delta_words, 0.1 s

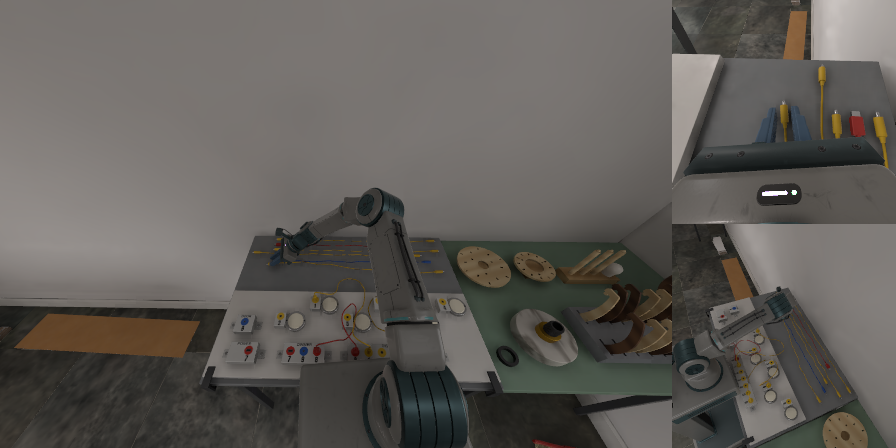R -261 758 568, -74 66 -9, -13 -1 99, 20. Base. Camera 784, 0 69 72, 100 0 0

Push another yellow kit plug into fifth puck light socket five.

R down 9 tipaway 0
